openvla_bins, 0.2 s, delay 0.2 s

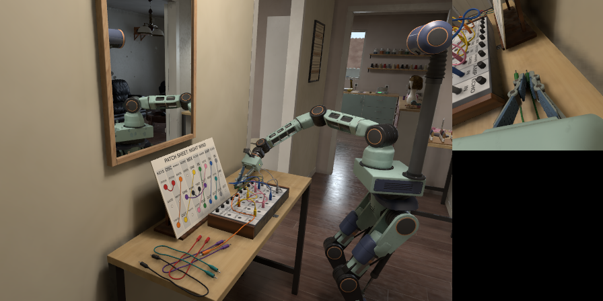R 64 176 1676, -52 72 -46, -79 -20 58, 11. Base. Camera 1450, 3 -96 -28

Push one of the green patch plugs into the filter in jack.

129 122 127 128 128 128 0 128 128 128
